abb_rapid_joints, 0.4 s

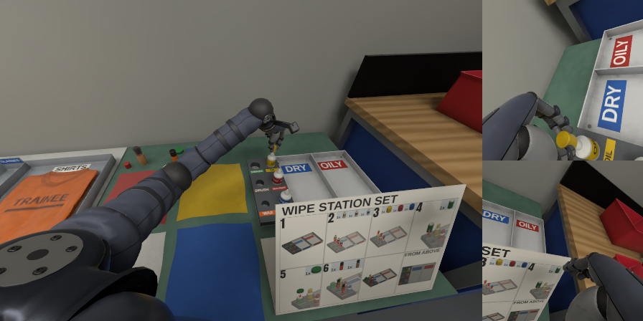R joints 110 78 -69 133 -89 95 -125, 390 -290 332, 0 0 -100, 100 0 0, 96, tips 15 -12 123, 21 106 124, 4 106 125, -13 107 122, -28 104 102. L joints 56 21 -40 84 35 -83 22, 666 130 126, 0 0 -100, -97 23 0, 14, tips 15 -30 124, 24 -57 126, 6 -61 125, -10 -43 56, -22 -42 51. Torso joints 670. Base. Head 24 44. Camera 125 33 565, 66 29 -69, 41 -91 0
T_ROB_R: MoveAbsJ [110.2,78.3,-69.2,133.5,-89.5,95.4,-125.5], vmax, fine, tool0;
T_ROB_R: g_MoveTo 96.0;
T_ROB_R: Set_thumb [14.9,-12.0,123.1];
T_ROB_R: Set_index [21.1,105.6,124.2];
T_ROB_R: Set_middle [3.9,106.3,125.3];
T_ROB_R: Set_ring [-12.5,106.7,121.6];
T_ROB_R: Set_little [-28.2,104.4,102.2];
T_ROB_L: MoveAbsJ [56.5,21.2,-39.7,84.2,35.4,-83.3,22.3], vmax, fine, tool0;
T_ROB_L: g_MoveTo 14.3;
T_ROB_L: Set_thumb [14.6,-30.0,124.1];
T_ROB_L: Set_index [23.9,-57.4,125.7];
T_ROB_L: Set_middle [6.3,-61.1,124.9];
T_ROB_L: Set_ring [-10.0,-42.7,55.7];
T_ROB_L: Set_little [-22.0,-41.9,51.1];
Set_torso [669.8];
Set_base [0.0,0.0,0.0];
Set_head [24.0,43.9];

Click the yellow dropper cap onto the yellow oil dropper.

T_ROB_L: MoveAbsJ [56.0,21.2,-39.9,84.3,35.1,-82.8,22.4], vmax, fine, tool0;
T_ROB_L: g_MoveTo 0.0;
T_ROB_L: Set_thumb [17.1,-50.6,117.4];
T_ROB_L: Set_index [22.0,-45.8,121.7];
T_ROB_L: Set_middle [5.9,-52.2,120.9];
T_ROB_L: Set_ring [-10.2,-43.0,55.4];
T_ROB_L: Set_little [-21.6,-41.9,51.2];
Set_head [23.9,43.9];
